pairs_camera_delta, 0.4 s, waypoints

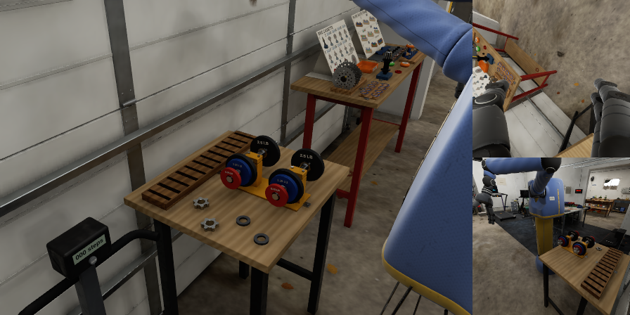R 818 -309 1507, 12 51 85, -3 86 -51, 152, tips 0 -92 176, 15 91 178, -15 91 178. Base. Camera 831, 1 -86 -50

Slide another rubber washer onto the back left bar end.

position x=-1 y=+0 z=+0 rotation rx=+0.0 ry=+0.1 rz=-0.1 grip=-1 thumb thumb_x=+0 thumb_y=+0 thumb_z=+0 index index_x=+0 index_y=+0 index_z=+1 middle middle_x=+0 middle_y=+0 middle_z=+0 | base forward=-27 left=+2 turn_left=+6.9
